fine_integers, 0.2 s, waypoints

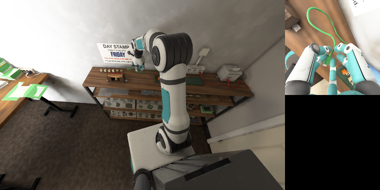R 686 5 118, 24 -6 -97, -28 -96 -1, 25, tips 0 -20 147, 19 -6 147, 12 16 147, -12 19 148, -21 -8 148. Base. Camera 12 167 683, 55 -16 -82, -28 -96 0
68590,498,11820,30618,-4472,3901,2527,0,-1974,14657,1912,-644,14682,1156,1620,14707,-1178,1890,14759,-2056,-824,14763,0,0,0

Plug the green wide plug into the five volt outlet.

68054,-3081,13324,30613,-710,3864,2224,0,-1874,14657,1712,-544,14682,1056,1520,14707,-1178,1490,14659,-1756,-424,14663,2,-15,0
